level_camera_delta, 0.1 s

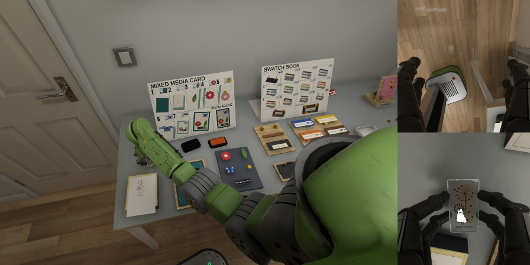R -224 747 452, -7 98 17, 91 -1 40, 40, tips 18 -28 146, 18 28 146, -18 28 146, -18 -28 146. L -603 598 -13, -7 100 6, -9 -6 99, 126, tips 18 74 147, 18 -74 147, -18 -74 147, -18 74 147. Base. Head -27 51. Camera 1583, 0 78 63, 100 0 0

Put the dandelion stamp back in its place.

R500512501501500501473t500517495i500476492m500476492r500524492 L500500500 B500500500
